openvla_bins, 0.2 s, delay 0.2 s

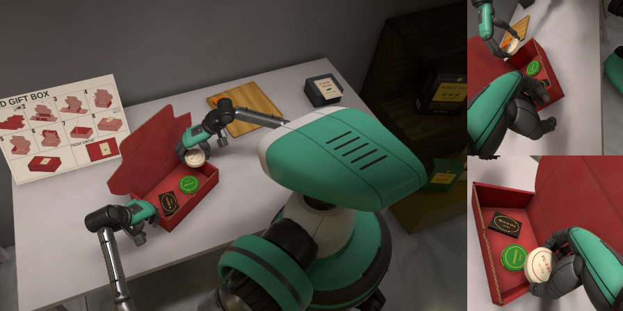R -129 7 1329, -1 62 78, -99 8 -8, 62, tips 16 8 125, 21 85 126, 4 85 125, -12 79 122, -27 81 109. L -250 214 1167, -2 62 79, -57 64 -51, 28, tips 15 -25 124, 21 -68 125, 4 -69 126, -13 -69 122, -27 -70 109. Base. Camera 1174, 1 -62 -78

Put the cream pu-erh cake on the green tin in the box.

126 130 126 128 128 128 124 128 128 128 128 128 128 128 128 128 128 128 128 128 128 128 128 128 128 128 128 128 74 128 128 128 128 128 128 128 128 128 128 128 128 128 128 128 128 128 128
